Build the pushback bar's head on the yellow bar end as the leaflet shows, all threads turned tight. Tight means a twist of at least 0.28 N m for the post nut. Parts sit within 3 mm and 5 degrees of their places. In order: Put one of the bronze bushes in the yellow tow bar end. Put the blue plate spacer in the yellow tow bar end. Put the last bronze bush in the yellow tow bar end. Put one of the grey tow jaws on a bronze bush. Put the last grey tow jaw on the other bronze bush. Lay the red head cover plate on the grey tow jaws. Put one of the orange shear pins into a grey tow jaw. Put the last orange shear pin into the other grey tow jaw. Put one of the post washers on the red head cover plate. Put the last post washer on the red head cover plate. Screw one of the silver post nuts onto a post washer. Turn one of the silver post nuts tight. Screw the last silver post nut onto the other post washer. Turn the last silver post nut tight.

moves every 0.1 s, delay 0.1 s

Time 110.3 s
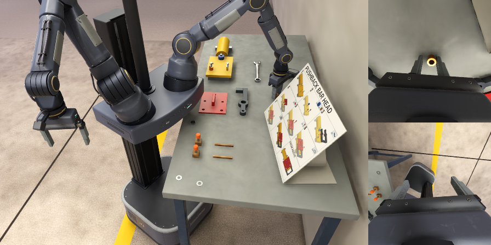C541 R395660414500600500400500499110e395563483 L602720548500600500429500430027e563593544

hold
hold
hold
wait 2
L500489500
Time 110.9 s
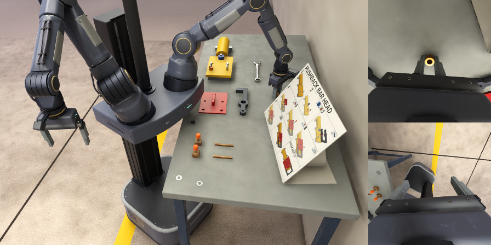C541 R395660414500600500400500499110e395563483 L602719548500600500429500430023e563593544

L499477501
L497467503500499500500
L492463507500498500500
L481465518500495500500
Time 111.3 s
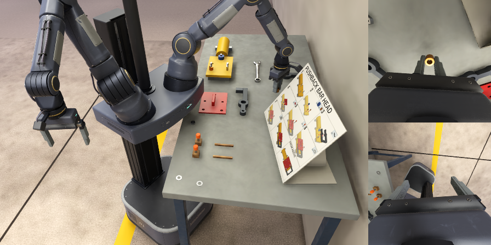C541 R395660414500600500400500499110e395563483 L601709549500600500430500429023e558587545

L469472529500491500500
L461479537500488500500
L457483541500487500500
L455485543500485500500
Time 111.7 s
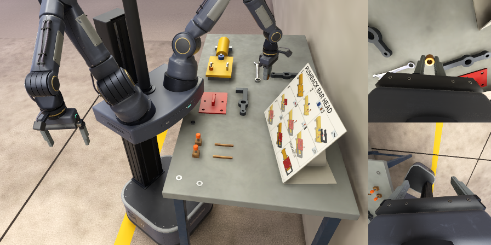C541 R395660414500600500400500499110e395563483 L587698562500600500441500420023e546575552

L456487542500484500500
L455488543500484501500
L455488543500484501500
L454489544500484500500
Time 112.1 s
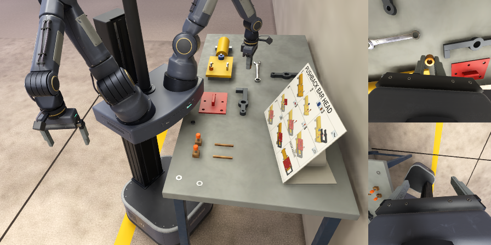C541 R395660414500600500400500499110e395563483 L567692580500600500461500408023e533567561

L456492542500486500500
L461497537500489501500
L468503531501492501500
L479511520501495501500
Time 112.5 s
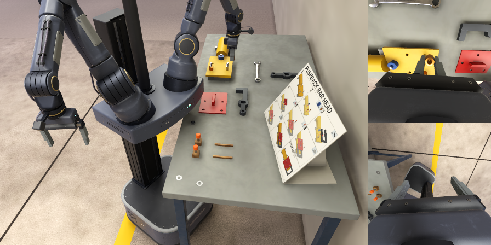C541 R395660414500600500400500499110e395563483 L549690597500600499480499402023e522564567

L490515510
L497510503500499500500
L500503500
hold
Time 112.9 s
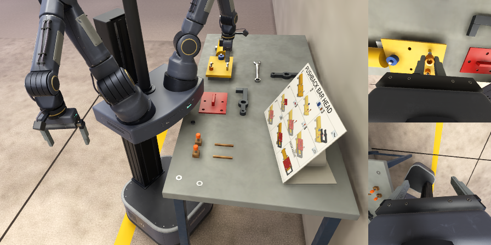C541 R395660415500600500400500499110e395563483 L545694601500600500484500401023e527567569

hold
L500499500
hold
L500499499
L501499499
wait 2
